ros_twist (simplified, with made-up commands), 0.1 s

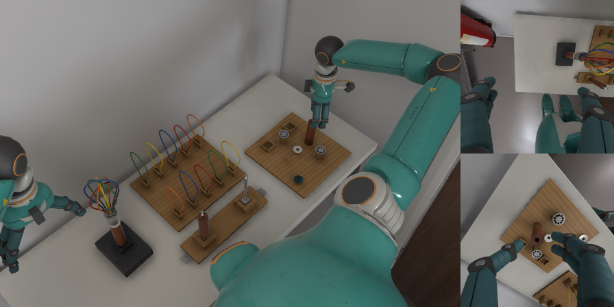R 359 -544 130, 1 0 -100, -71 71 0, 43, tips 0 -30 145, 12 30 147, -12 30 146. L 430 209 352, 2 1 -100, 0 -100 -1, 126, tips 0 75 145, 12 -74 147, -12 -74 147. Base. Camera -105 275 1155, 42 -43 -80, -72 -70 0

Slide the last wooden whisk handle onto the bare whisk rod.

right_twist: {linear: {x: 0.007, y: 0.006, z: -0.072}, angular: {x: 0.00, y: 0.00, z: 0.00}}
right_gripper: {position: 0.044}
right_thumb: {thumb_x: 0.000, thumb_y: 0.000, thumb_z: 0.000}
right_index: {index_x: 0.000, index_y: 0.000, index_z: 0.000}
right_middle: {middle_x: 0.000, middle_y: 0.000, middle_z: 0.000}
left_twist: {linear: {x: 0.000, y: 0.000, z: 0.000}, angular: {x: 0.00, y: 0.00, z: 0.00}}
left_gripper: {position: 0.126}
left_thumb: {thumb_x: 0.000, thumb_y: 0.000, thumb_z: 0.000}
left_index: {index_x: 0.000, index_y: 0.000, index_z: 0.000}
left_middle: {middle_x: 0.000, middle_y: 0.000, middle_z: 0.000}
cmd_vel: {linear: {x: 0.000, y: 0.000}, angular: {z: 0.00}}
